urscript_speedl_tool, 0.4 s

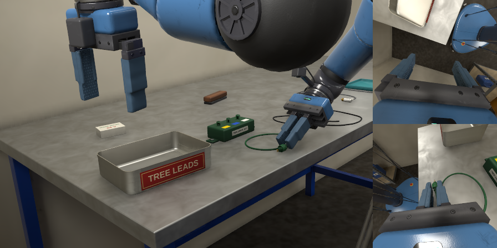R 204 317 868, -65 54 -54, -64 0 77, 14. L -116 127 576, -1 100 8, 76 5 -65, 94. Base. Camera 340, -2 29 96, 100 6 0

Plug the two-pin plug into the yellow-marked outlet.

speedl(in_tool([0.004, 0.001, 0.008, 0.00, 0.00, 0.00]), a=5) # right
rq_move(225) # right
speedl(in_tool([0.000, 0.000, 0.000, 0.00, 0.00, 0.00]), a=5) # left
rq_move(0) # left
set_base([0.000, 0.000, 0.000])
